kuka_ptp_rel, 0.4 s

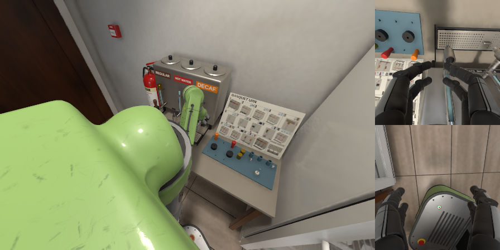R joints 0 -32 43 30 154 50 -31, 224 -234 436, -3 -15 -99, -89 -45 9, 126, tips 18 -74 147, 18 74 147, -18 74 147, -18 -74 147. L joints 45 -15 75 68 57 -133 -56, 439 516 949, 35 18 -92, -46 89 -1, 22, tips 18 19 146, 18 -19 147, -18 -19 146, -18 19 146. Torso joints 653. Base. Head 58 46. Camera 74 70 1501, 37 59 -72, 85 -53 0

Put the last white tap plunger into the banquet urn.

L: PTP_REL {A1 -13.36, A2 -8.15, A3 -0.82, A4 8.07, A5 -9.46, A6 6.05, A7 7.24}
